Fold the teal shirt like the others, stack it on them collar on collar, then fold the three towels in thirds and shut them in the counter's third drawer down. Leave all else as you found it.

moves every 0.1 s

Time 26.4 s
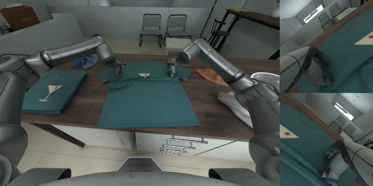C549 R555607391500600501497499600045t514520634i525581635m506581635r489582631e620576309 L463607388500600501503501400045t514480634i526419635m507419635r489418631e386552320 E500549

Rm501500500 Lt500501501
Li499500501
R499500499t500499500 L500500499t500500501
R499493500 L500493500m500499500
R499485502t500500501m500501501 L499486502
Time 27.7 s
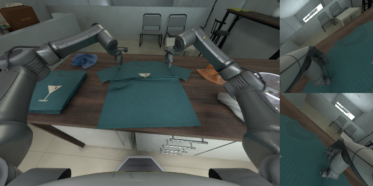C549 R553599411500600499497501600045t514521634i525582635m506582635r489582631e608569320 L464599408500600499503499400045t514480634i525419635m506419635r489418631e397549326 E500549

R496497538 L501497538
R496498536 L501498536
R497498522 L501499523
R499498507
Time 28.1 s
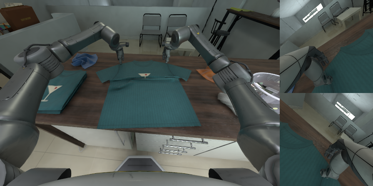C549 R551598425500600499497501600045t514521634i525582635m506582635r489582631e597565326 L464598422500600499503499400045t514480634i525419635m506419635r489418631e407549330 E500549

hold
R500498498
R500501500 L499501500
R503511508 L497510509
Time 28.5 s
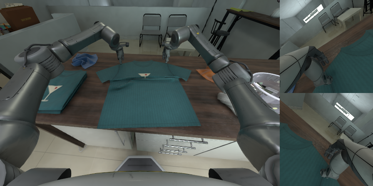C549 R552598426500600500497500600045t514521634i525582635m506582635r489582631e597565327 L464598423500600500503500400045t514480634i525419635m506419635r489418631e407549331 E500549

R507519514 L495518515
R506519511501501500500 L496518511
R502513503e493510501 L499513504501499500500
R500508498 L500508499
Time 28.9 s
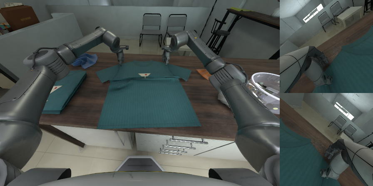C549 R554606430500600500497500600045t514521634i525582635m506582635r489582631e594568327 L463605427500600500503500400045t514480634i525419635m506419635r489418631e410553331 E500549

R500507497 L500507497
R500504499500500500500 L499505498
hold
Rt500499500
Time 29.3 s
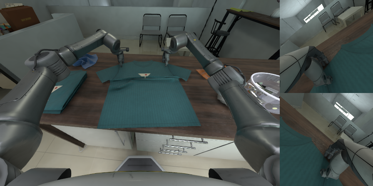C549 R554607430500600500497500600045t514521634i525582635m506582635r489582631e594569328 L463607428500600500504500400044t514479634i525419635m506419635r489418631e410554332 E500549

hold
Rt500501500i500498500m500498500r500498500 Lt500499500i500501500m500501500r500502500
Rt501504500i500495500m500495500r500495500 Lt501496500i500504500m500505500r500505500
Rr500495500 Lr500505500
Rt501504500i500495500m500495500r500495500 Li500504500m500505500r500505500
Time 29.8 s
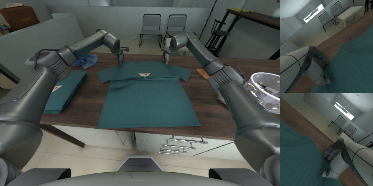C549 R553607430500600500497500600039t514522634i525577635m506578635r489578631e594569328 L463607428500600500504500400039t514478634i525422635m506423635r489423631e410554332 E500549

Rt501504500i500495500m500495500r500495500 Lt501496500i500504500m500505500r500505500
Rt501504500i500495500m500495500r500495500 Li500504500m500505500r500505500
Rt501505500i500495500m500495500r500495500 Lt501496500i500504500m500505500r500505500
Rt501505500i500495500m500495500r500495500 Lt501496500i500504500m500505500r500505500
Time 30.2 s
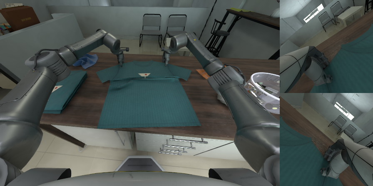C549 R553607430500600500497500600031t514524634i525572635m506572635r489572631e594569328 L463607428500600500504500400032t514476634i525427635m506428635r489429631e410554332 E500549

Rt501505500i500495500m500495500r500495500 Lt501496500i500504500m500505500r500505500
Rt501505500i500495500m500495500r500495500 Lt501495500i500505500m500505500r500505500
R500502499t501506500i500495500m500495500r500495500 Lt501495500i500505500m500505500r500505500
Rt501506500i500495500m500495500r500495500 Lt501495500i500505500m500505500r500505500
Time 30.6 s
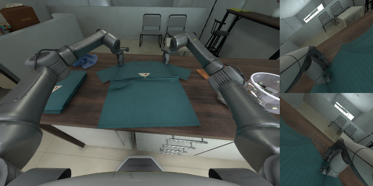C549 R553607430500600500497500600021t515528634i525566636m506565635r489565631e594569328 L463607428500600500504500400023t515473634i525432635m506435635r489435631e410554332 E500549

Rt501506500i500494500m500495500r500495500 Lt501495500i500505500m500505500r500505500
Rt501507500i500494500m500495500r500495500 Lt501494500i500505500m500505500r500505500
Rt501507500i500494500m500495500r500495500 Lt501494500i500505500m500505500r500505500
Rt501508500i500493500m500495500r500495500 Lt501494500i500505500m500505500r500505500
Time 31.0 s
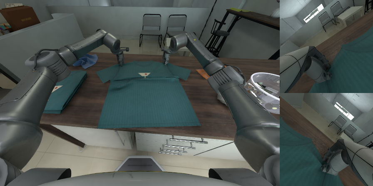C549 R553607430500600500497500600010t516533635i525559636m506559636r489559632e594569328 L463607428500600500504500400013t515469635i525438636m506441636r489441632e410554332 E500549

Rt501509499i500493499m500495500r500494500 Lt501494500i500506500m500505500r500506500
Rt501504499i500493498m500494500r500494500 Lt501493500i500506500m500506500r500506500
Rm500494500 Lt501493500i500506500m500506500
Rt502520494i497491496m500496497 Lt501492499i500507498
